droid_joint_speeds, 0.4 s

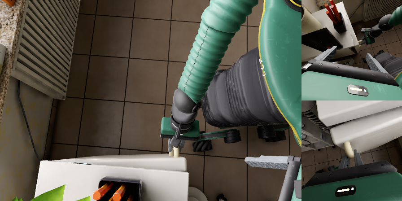R joints -16 58 26 94 -4 12 134, 470 191 754, 10 45 -89, 98 -22 0, 18. L joints 115 62 130 135 126 -68 -7, 373 289 1068, 47 -8 -88, -59 -77 -25, 110. Torso joints 583. Base. Camera 552 189 1593, -3 -20 -98, -99 13 0

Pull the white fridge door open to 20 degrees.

[0.70, 0.07, 0.40, 0.17, -0.37, 0.22, -0.51, 1.00, 0.00, 0.01, 0.00, -0.01, 0.00, -0.01, -0.01, 0.00, -0.002, 0.000, 0.000, 0.000]
